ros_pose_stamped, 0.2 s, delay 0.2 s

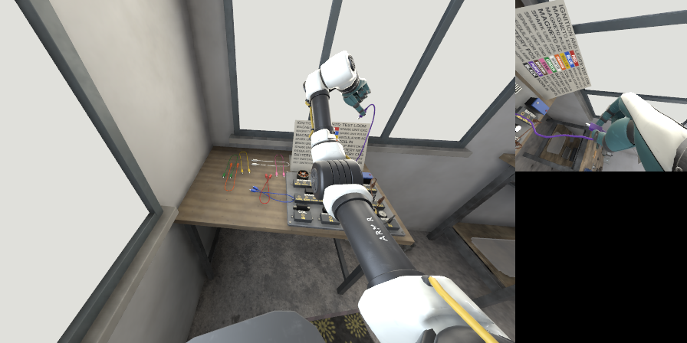R 580 -534 443, -32 -66 -68, 88 -47 4, 0, tips 16 36 124, 16 58 125, 7 45 62, -10 43 55, -22 42 51. Base. Camera 79 -11 665, 74 -20 -64, -25 -97 1
pose: {position: {x: 0.5798, y: -0.5339, z: 0.4432}, orientation: {x: 0.790, y: 0.463, z: -0.335, w: 0.224}}
gripper: {position: 0.0000}
thumb: {thumb_x: 0.0164, thumb_y: 0.0364, thumb_z: 0.1244}
index: {index_x: 0.0158, index_y: 0.0583, index_z: 0.1254}
middle: {middle_x: 0.0067, middle_y: 0.0447, middle_z: 0.0624}
ring: {ring_x: -0.0098, ring_y: 0.0429, ring_z: 0.0554}
little: {little_x: -0.0218, little_y: 0.0417, little_z: 0.0509}
base: {forward: 0.0000, left: 0.0000, turn_left: 0.000}

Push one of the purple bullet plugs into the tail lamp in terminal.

pose: {position: {x: 0.5792, y: -0.5344, z: 0.4191}, orientation: {x: 0.790, y: 0.463, z: -0.335, w: 0.224}}
gripper: {position: 0.0004}
thumb: {thumb_x: 0.0169, thumb_y: 0.0488, thumb_z: 0.1204}
index: {index_x: 0.0178, index_y: 0.0454, index_z: 0.1207}
middle: {middle_x: 0.0067, middle_y: 0.0447, middle_z: 0.0625}
ring: {ring_x: -0.0099, ring_y: 0.0430, ring_z: 0.0552}
little: {little_x: -0.0214, little_y: 0.0417, little_z: 0.0511}
base: {forward: 0.0001, left: 0.0002, turn_left: 0.000}
